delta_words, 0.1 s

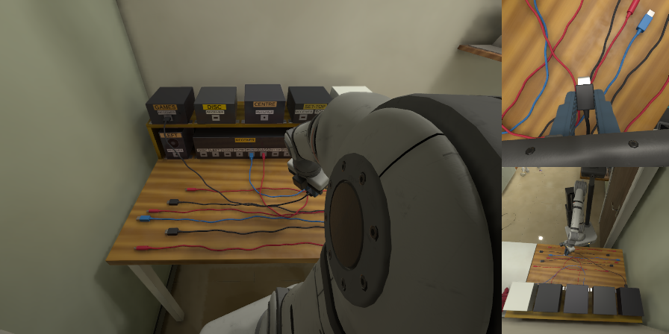R 181 455 422, 30 93 23, 60 0 -80, 20. Base. Head -21 41. Camera 1359, 0 65 76, 100 0 0

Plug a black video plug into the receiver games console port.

R left 49 up 3 near 1 ccw 9 close 20
